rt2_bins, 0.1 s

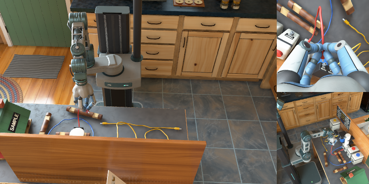R 484 -113 232, 22 3 -97, 16 98 6, 6, tips 0 -10 157, 12 0 158, 0 15 155, -16 0 154. Base. Camera 1458 169 1401, -68 0 -73, -1 100 1

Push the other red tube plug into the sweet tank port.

0 132 117 127 129 131 114 255 128 128 128 128 128 128 128 128 128 128 128 128 128 128 128
